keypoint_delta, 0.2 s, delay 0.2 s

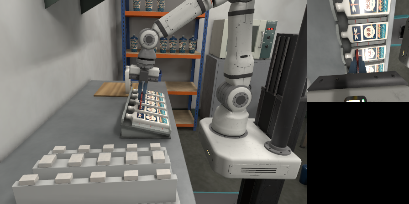R -41 266 765, -10 99 0, 99 10 1, 4. Base. Camera 383, 1 35 94, 100 -2 0

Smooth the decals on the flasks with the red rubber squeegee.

R518511500512501501504499501 B500500500
